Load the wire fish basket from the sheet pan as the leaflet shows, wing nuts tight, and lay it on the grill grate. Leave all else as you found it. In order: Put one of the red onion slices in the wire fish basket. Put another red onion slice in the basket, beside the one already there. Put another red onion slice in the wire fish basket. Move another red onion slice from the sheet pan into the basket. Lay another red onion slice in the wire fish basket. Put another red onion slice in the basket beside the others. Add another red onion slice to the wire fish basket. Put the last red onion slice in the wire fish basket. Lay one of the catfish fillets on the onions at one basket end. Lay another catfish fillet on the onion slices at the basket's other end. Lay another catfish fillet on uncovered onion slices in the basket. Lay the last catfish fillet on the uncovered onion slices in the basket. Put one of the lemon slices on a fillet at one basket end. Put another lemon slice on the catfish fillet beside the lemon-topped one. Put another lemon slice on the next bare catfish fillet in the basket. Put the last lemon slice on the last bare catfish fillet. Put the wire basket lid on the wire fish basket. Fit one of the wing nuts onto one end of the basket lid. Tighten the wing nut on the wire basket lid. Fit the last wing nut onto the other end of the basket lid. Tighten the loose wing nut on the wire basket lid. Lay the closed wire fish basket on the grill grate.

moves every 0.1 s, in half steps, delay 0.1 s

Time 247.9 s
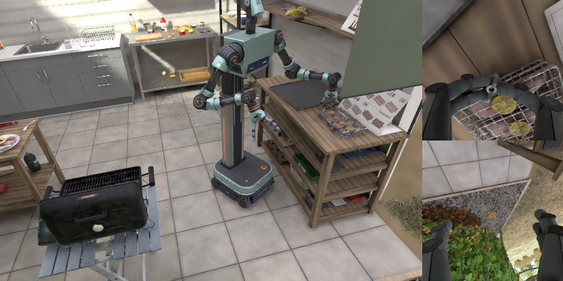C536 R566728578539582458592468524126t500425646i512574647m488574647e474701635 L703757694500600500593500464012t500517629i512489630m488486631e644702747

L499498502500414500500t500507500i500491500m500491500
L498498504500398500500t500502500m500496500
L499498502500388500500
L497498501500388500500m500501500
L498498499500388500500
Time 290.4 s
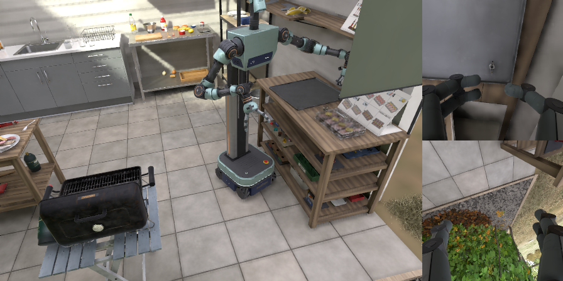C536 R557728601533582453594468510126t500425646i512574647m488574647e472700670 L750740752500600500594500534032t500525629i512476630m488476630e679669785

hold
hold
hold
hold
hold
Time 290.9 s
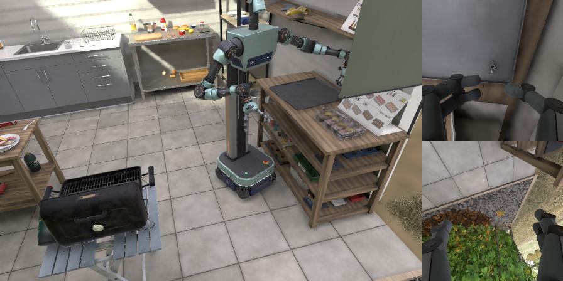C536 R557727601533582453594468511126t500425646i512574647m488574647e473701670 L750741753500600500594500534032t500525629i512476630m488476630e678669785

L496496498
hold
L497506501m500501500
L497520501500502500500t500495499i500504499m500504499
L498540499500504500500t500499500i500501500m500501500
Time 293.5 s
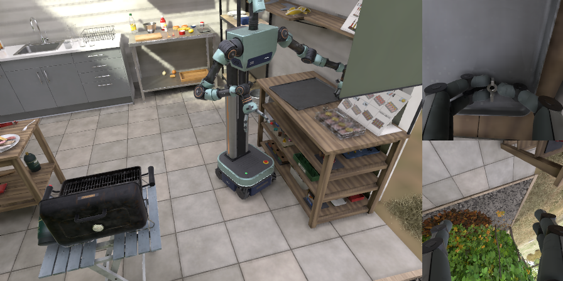C536 R556728601533582453594468510126t500425646i512574647m488574647e473701670 L750767752500600500595500530008t500515629i512489631m488490630e677681767

Lt500502500i500499500m500505500
Lt500496497i500504498m500502498
Lt500491495i500508496m500505497
Lm500503497
Lm500504497
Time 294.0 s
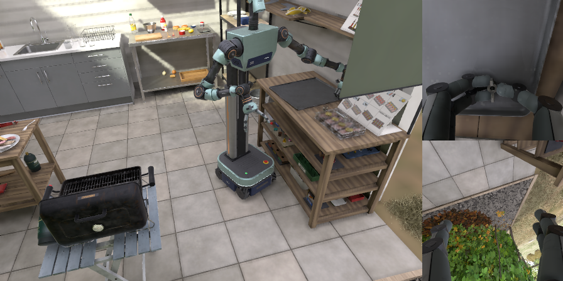C536 R556728601533582453594468510126t500425646i512574647m488574647e473701670 L750767752500600500595500530005t500514629i512490630m488493630e677681767

L497494501t500492496m500505497
L497484501t500491496i500509496m500506497
L499466502t500491495
L497446501
L492434499500494500500
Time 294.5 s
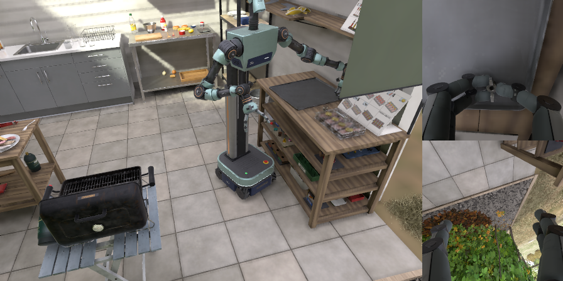C536 R557728601533582453594468510126t500425646i512574647m488574647e473701670 L751763752500600500595500530004t500513629i512490631m488493630e677681770

L481432494500482500500
L468444488500464500500t500490494i500511494m500507496
L456462481498444499500t500489493i500512493m500508495
L449476478497432501500t500488492m500509495
L445482476497426501500
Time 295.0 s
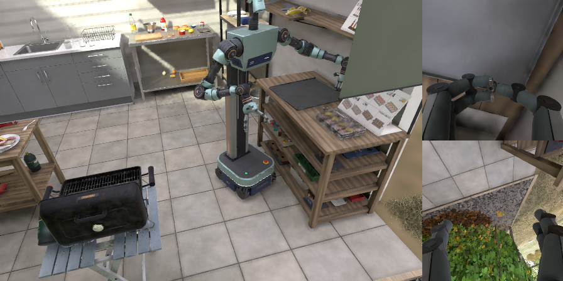C536 R556728601533582453594468510126t500425646i512574647m488574647e473701670 L745751750501600501586499551004t500513629i512490631m488493630e675674784

L446482475499426502500
L442482473499424502500
L443482476500426500500
L445484476500426500500
L447484475497426501500
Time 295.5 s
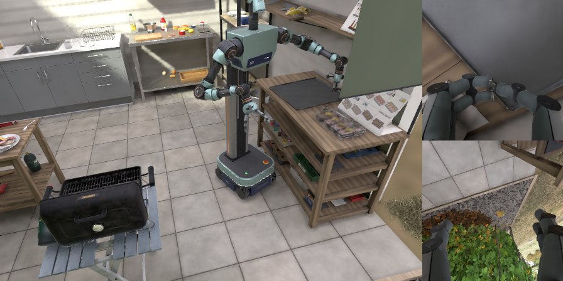C536 R556728601533582453594468510126t500425646i512574647m488574647e473701670 L730746743501600501532499595004t500513629i512490631m488493630e675665794

L454484476497424501500
L459484478500424500500
L466486477500424500500i500513492m500508496
L473486477499426502500
L481488479497428501500
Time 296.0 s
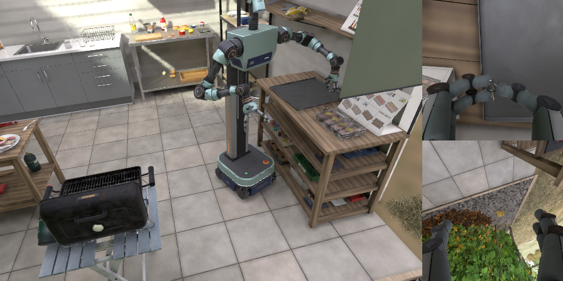C536 R556728601533582453594468510126t500425646i512574647m488574647e473701670 L720743736500600501467500594004t500513629i512490631m488493630e676657797

L488488477498426499500
L496490479500426500500
L502490479500426500500
L511492479500426500500
L518494479500426500500
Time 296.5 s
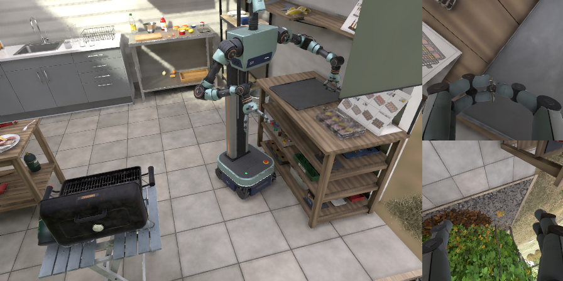C536 R556728601533582453594468510126t500425646i512574647m488574647e473701670 L719741731500600500416500555004t500513629i512490631m488493630e675664795

L524496480500426500500
L532496481500428500500
L541496481501426498500
L542496483501432498500
L539496486501442498500
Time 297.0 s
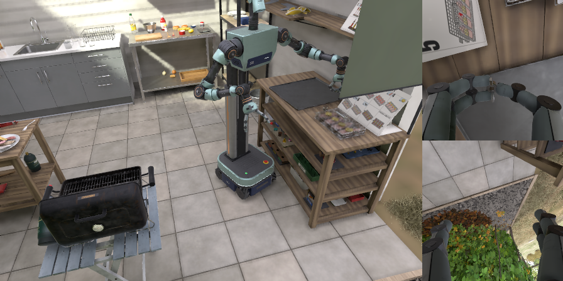C536 R556728601533582453594468510126t500425646i512574647m488574647e473701670 L727740725500600500400500493004t500513629i512490631m488493630e673677785

L527496492501462498500
L512498497501482498500
hold
hold
hold
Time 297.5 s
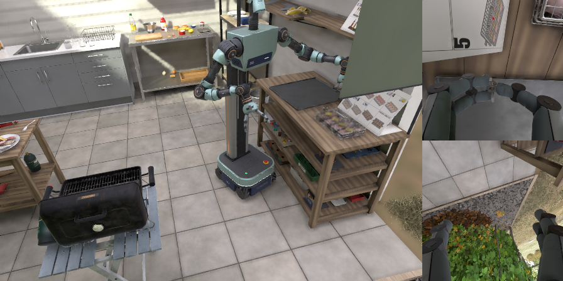C536 R556728601533582453594468510126t500425646i512574647m488574647e473701670 L732740724500600501405500470004t500513629i512490631m488493630e674681778

hold
hold
B501495500
B502486498
B503475497
Lt500488493i500513491m500507497 B505464495
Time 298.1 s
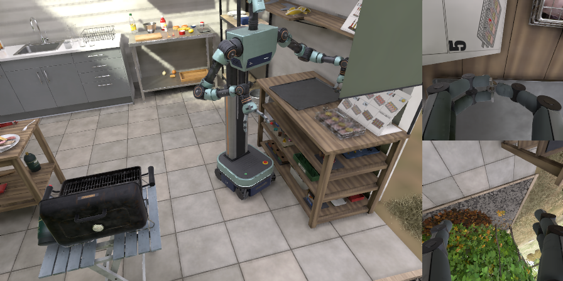C536 R556727600533582453594468510126t500425646i512574647m488574647e471701669 L731741723500600500404500470004t500513629i512490631m488493630e673681776

B507453495
B508444493
B508438493
B509435492
B510431492
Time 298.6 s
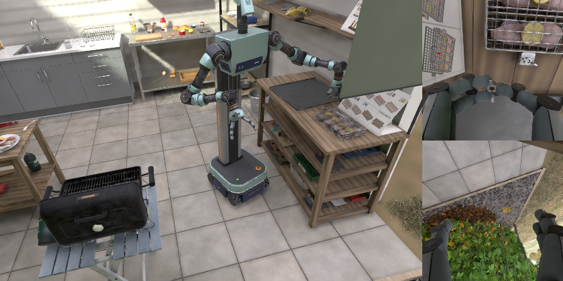C536 R531728580532582453594468508126t500425646i512574647m488574647e451701653 L710740698500600501404500473004t500513629i512490631m488493630e656681757

B510430491
B509430491
B509432492
B509437493
B508442493
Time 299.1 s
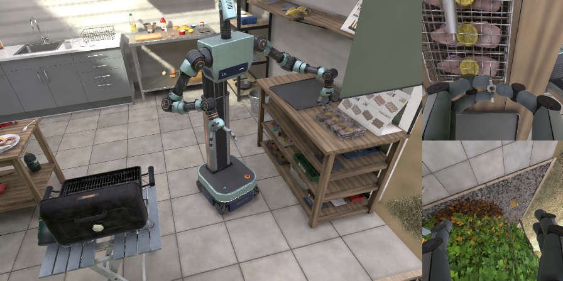C536 R500728556531582452594468505126t500425646i512574647m488574647e423701632 L683740670500600501403500476004t500513629i512490631m488493630e630681730

B507449493
B506457495
B505469496
B503479498
L502500505497500501500
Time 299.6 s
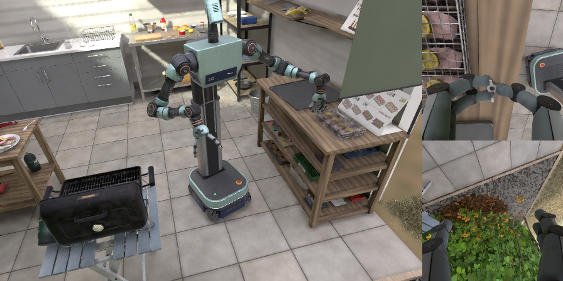C536 R480728542530582451594467503126t500425646i512574647m488574647e403701618 L665740651501600501403501477004t500513629i512490631m488493630e612681711

B505501499
B515509497
B527516495
Li500514490 B538522494
B547527492
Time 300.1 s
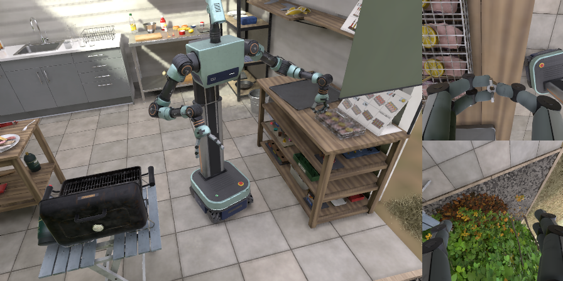C536 R485727539530582450594467503126t500425646i512574647m488574647e407701615 L671739647500600499402500478004t500513629i512490631m488493630e616680706

B554531491
L503502499 B557533490
B558533490
B557532491
B551530492
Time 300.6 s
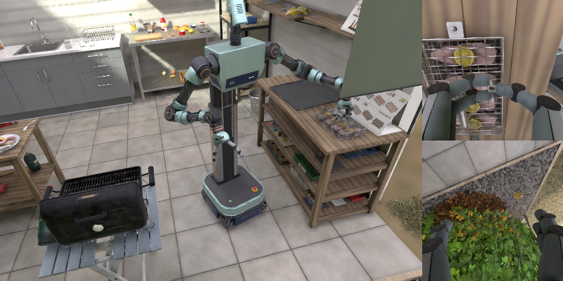C536 R510728522527582450595468499126t500425646i512574647m488574647e432701602 L699741623500600500402500482004t500513629i512490631m488493630e644681687

B543525493
B535521493
B525514495
B512507498
hold
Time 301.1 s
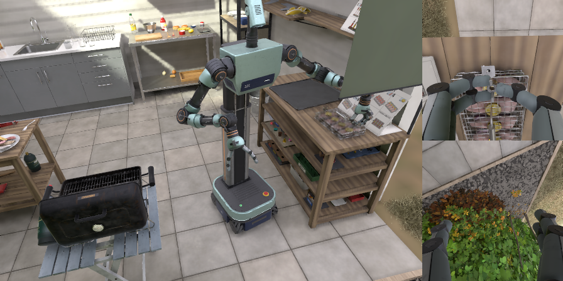C536 R526728511526582449595468497126t500425646i512574647m488574647e451700592 L717741608500600500401500484004t500513629i512490631m488493630e666680672

hold
hold
hold
hold
hold
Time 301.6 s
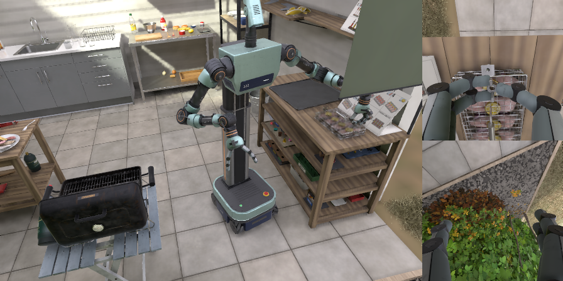C536 R525728511527582449595468497126t500425646i512574647m488574647e452701591 L716740609500600500401500484004t500513629i512490631m488493630e666680671

hold
hold
L499508506
L504524506
L508540508
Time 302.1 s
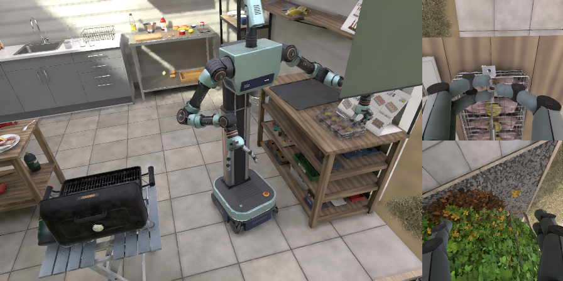C536 R525728511526582449595468497126t500425646i512574647m488574647e452701591 L717742609500600500401500484004t500513629i512490631m488493630e666681671

L507544509
L505540509
L501530507
L499522502
L497520501501500498500
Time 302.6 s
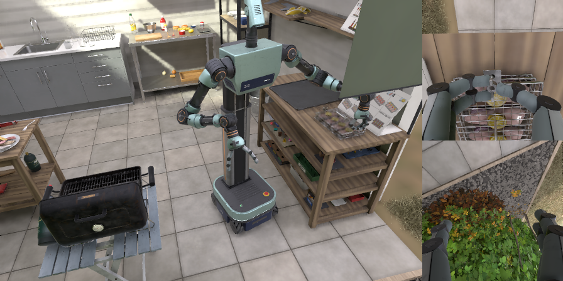C536 R526728511526582449595468497126t500425646i512574647m488574647e452701591 L718751610500600500401500484004t500513629i512490631m488493630e664685668

hold
L499502502
L499498502
hold
hold
L500502500
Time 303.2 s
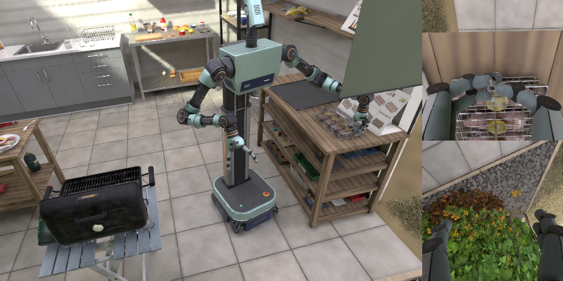C536 R526728511526582449595468497126t500425646i512574647m488574647e452701591 L718754610500600500401500484004t500513629i512490631m488493630e663686667

L500506500
L500508500
L498508499
hold
hold
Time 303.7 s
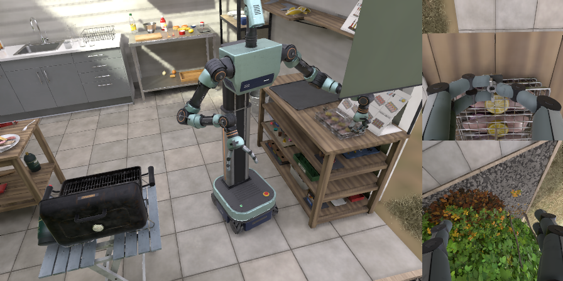C536 R525728511526582449595468497126t500425646i512574647m488574647e452701591 L719756610501600500401500484004t500513629i512490631m488493630e663687666

hold
hold
hold
hold
L499498502500524500500t500490495i500513491m500505498
L499498502500552500500t500491496i500512492m500504498
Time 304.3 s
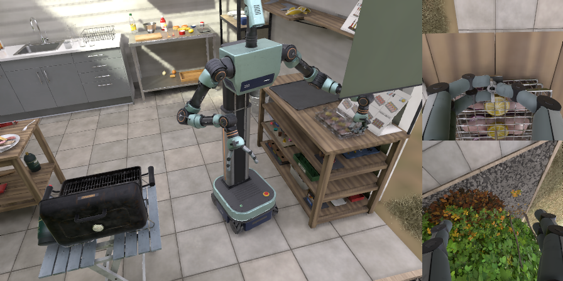C536 R525728511526582449595468497126t500425646i512574647m488574647e452701591 L719756610501600500401501484004t500513629i512490630m488493630e662687666

L499498502500582500500t500492496i500511492
L499498502502600501500t500493497i500510493m500503499
L497498501502608501500m500502499
L497498501500610500500t500494497
L497498501500610500500
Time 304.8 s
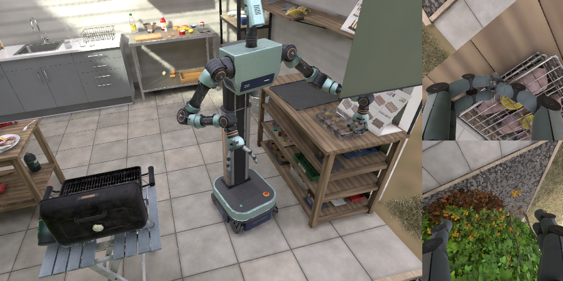C536 R525728511526582449595468497126t500425646i512574647m488574647e452701591 L719756610500600500414500552004t500513630i512490630m488493631e662687665

L497498501500612500500
L499498502500610500500i500509493m500502499
L499498502500610500500i500509494
L499496502500610500500
L500496500500612500500
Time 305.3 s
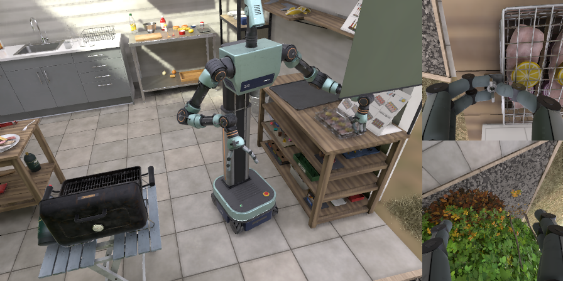C536 R526728511526582449595468497126t500425646i512574647m488574647e452701591 L719757610500600500493500600005t500513630i512490630m488493631e662687666

L500496500500610500500
L500496500501614498500
L500498500501610498500
L500496500500612500500
L500496500500612500500
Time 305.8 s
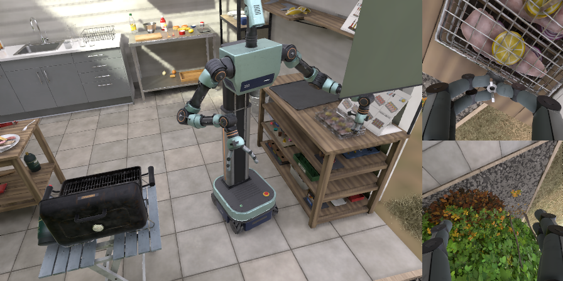C536 R525728511526582449595468497126t500425646i512574647m488574647e452701591 L719756610500600500573500569005t500513630i512490630m488493631e662687665

L500498500500612500500
L500496500500610500500
L500496500500602500500
L500498500498584499500
L500496500498564499500
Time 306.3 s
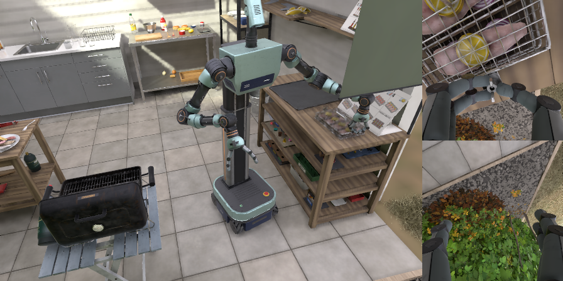C536 R525728511526582449595468497126t500425646i512574647m488574647e452701591 L719756610500600501596500471005t500513630i512490630m488493631e662688664

L500496500500536500500
hold
hold
hold
L500496500498496499500t500497498i500505497m500501499
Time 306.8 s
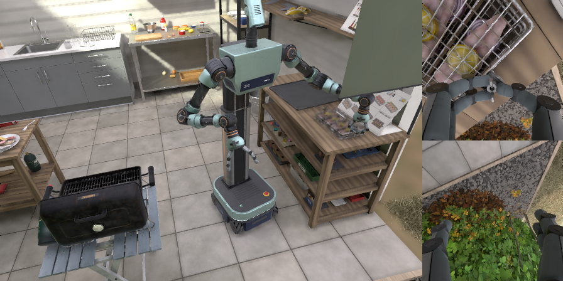C536 R525728511526582449595468497126t500425646i512574647m488574647e452701591 L719756610500600501583501444005t500513630i512490630m488492631e662688664

L500496500498492499500t500499500i500501500m500501500
L499498502498484499500t500502500i500499500m500499500
L499498502500478500500t500503500i500497500m500497500
L499498502500470500500t500504500i500496500m500496500
L497498501500462500500t500508499i500491499m500489499
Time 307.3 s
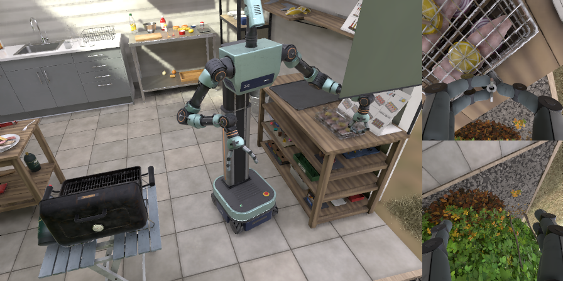C536 R525728511526582449595468497126t500425646i512574647m488574647e452701591 L719756610500600500589500454009t500515630i512488631m488490631e662687665

L497498501500450500500t500513500i500486500m500485499
L497498501500436500500t500510500m500484499
L499498502500416500500m500491500
L498498504500398500500i500497500
L497498503500392500500
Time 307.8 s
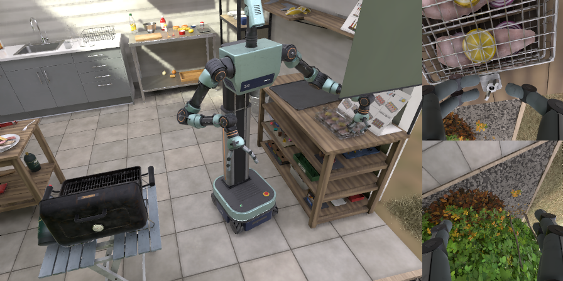C536 R526728511526582449595468497126t500425646i512574647m488574647e452701591 L719756610500600500600500509036t500527630i512474631m488473630e662687665

L497498503500386500500
L497498501500388500500
L497498501500386500500
L497498501500384500500
L497498503500386500500
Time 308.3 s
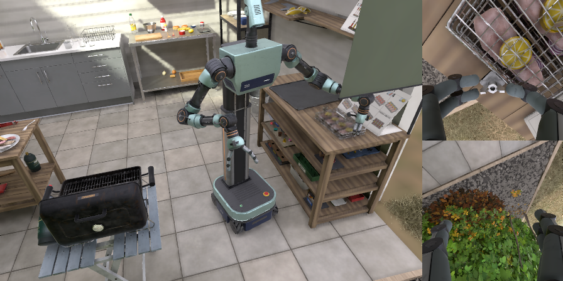C536 R526728511526582449595468497126t500425646i512574647m488574647e452701591 L719756610500600500547500588037t500528630i512474631m488473630e662687665

L497498503498386499500
L497496501498390499500
L497496501500386500500
L497496501500384500500
L497498501500386500500
